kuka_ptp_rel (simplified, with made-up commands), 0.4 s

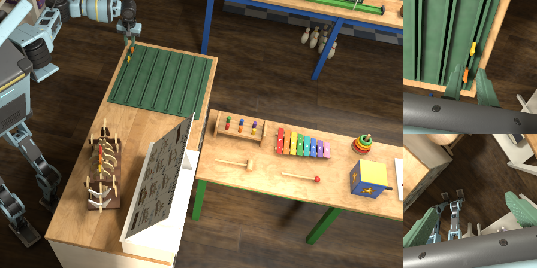R joints -3 131 33 104 127 -84 33, 433 -345 374, 0 0 -100, 0 -100 0, 110. L joints 123 134 -100 89 81 -90 -103, 39 745 125, -2 -1 -100, -86 -51 2, 22. Torso joints 457. Base. Camera 1212 -321 1567, -31 50 -81, 77 64 9

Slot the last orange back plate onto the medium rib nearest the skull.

R: PTP_REL {A1 0.61, A2 -0.11, A3 0.13, A4 -0.03, A5 0.10, A6 -0.39, A7 0.00}
L: PTP_REL {A1 1.97, A2 -2.60, A3 -2.64, A4 -13.04, A5 -0.22, A6 3.36, A7 -10.83}
SET_torso({t1 -2.1})
